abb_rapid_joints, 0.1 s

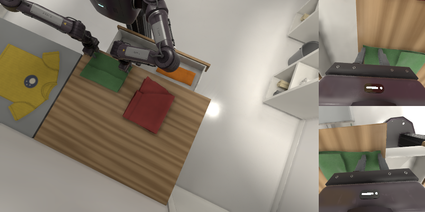R joints 101 26 -126 130 -59 -12 98, 293 -102 865, 1 0 -100, -100 1 -1, 35. L joints 93 41 -119 131 -67 -16 86, 297 142 865, 1 0 -100, 100 -1 1, 37. Torso joints 753. Base. Camera 651 517 2011, -18 -8 -98, -41 91 0
T_ROB_R: MoveAbsJ [100.9,26.1,-125.9,129.9,-59.4,-11.8,98.0], vmax, fine, tool0;
T_ROB_R: g_MoveTo 35.1;
T_ROB_L: MoveAbsJ [93.3,40.6,-119.2,131.3,-67.2,-15.9,86.3], vmax, fine, tool0;
T_ROB_L: g_MoveTo 37.5;
Set_torso [753.2];
Set_base [0.0,0.0,0.0];

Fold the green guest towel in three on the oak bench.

T_ROB_R: MoveAbsJ [100.6,26.1,-126.1,129.6,-59.3,-12.0,98.2], vmax, fine, tool0;
T_ROB_R: g_MoveTo 32.1;
T_ROB_L: MoveAbsJ [93.1,40.6,-119.3,130.9,-67.0,-16.0,85.9], vmax, fine, tool0;
T_ROB_L: g_MoveTo 32.5;
